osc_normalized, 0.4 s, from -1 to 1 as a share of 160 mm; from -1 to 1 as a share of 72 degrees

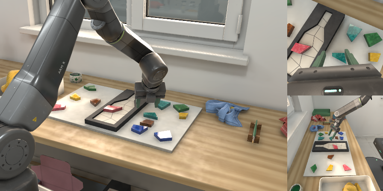R 684 -58 64, 42 30 -85, 58 -82 0, 61. Base. Camera -330 -565 605, 81 42 -41, 47 -88 3

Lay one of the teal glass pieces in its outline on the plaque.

[0.018, -0.057, -0.054, 0.000, -0.007, 0.053, -0.12, 0.000, 0.000, 0.000]
